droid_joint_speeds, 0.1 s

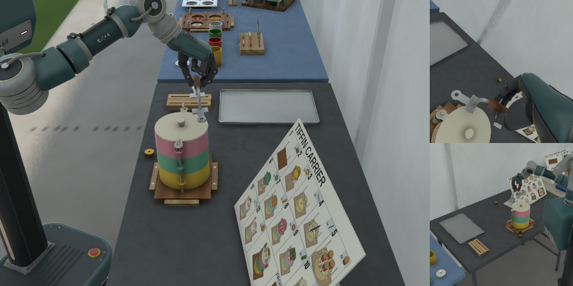R joints 80 18 -68 84 57 -77 32, 630 73 306, 1 -2 -100, 87 49 0, 14, tips 14 32 125, 24 60 126, 6 61 125, -10 43 56, -22 42 51. Torso joints 773. Base. Camera 1116 -878 867, -34 74 -58, 91 41 -1

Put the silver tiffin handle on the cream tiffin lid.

[0.00, 0.01, 0.00, -0.02, 0.01, 0.01, -0.02, 1.00, 0.000, 0.000, 0.000, 0.000, 0.000, 0.000, 0.000, 0.000, 0.000, 0.000, 0.000, 0.000, 0.000, 0.000, 0.000, 0.000, -0.130, 0.148, -0.33]
